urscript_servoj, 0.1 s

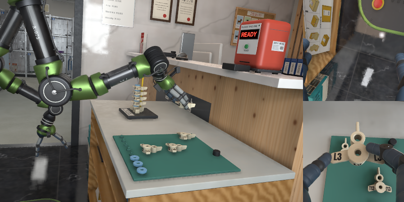R joints 9 10 107 44 -85 68, 654 -223 920, 71 -2 -71, 6 -99 8, 64, tips 0 -42 145, 12 27 145, -12 53 146. L joints 4 -33 92 0 -85 0, 165 226 548, 24 2 -97, -97 -7 -24, 126, tips 0 75 145, 12 -74 147, -12 -74 147. Torso joints 583. Base. Camera 172 -1076 1118, 38 90 -21, 93 -36 9
servoj([0.1616, 0.1767, 1.8664, 0.7757, -1.4893, 1.1891]) # right
rq_move(125) # right
set_thumb([0.000, -0.042, 0.145]) # right
set_index([0.012, 0.027, 0.145]) # right
set_middle([-0.012, 0.053, 0.146]) # right
servoj([0.0668, -0.5814, 1.6086, 0.0032, -1.4783, 0.0072]) # left
rq_move(0) # left
set_thumb([0.000, 0.075, 0.145]) # left
set_index([0.012, -0.074, 0.147]) # left
set_middle([-0.012, -0.074, 0.147]) # left
set_torso([0.583])
set_base([0.000, 0.000, 0.0000])

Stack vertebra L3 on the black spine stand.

servoj([0.0049, 0.1755, 1.9769, 0.6869, -1.4858, 1.3585]) # right
rq_move(154) # right
set_thumb([0.000, -0.013, 0.139]) # right
set_index([0.012, 0.018, 0.143]) # right
set_middle([-0.012, 0.010, 0.139]) # right
set_base([0.000, 0.000, -0.0003])
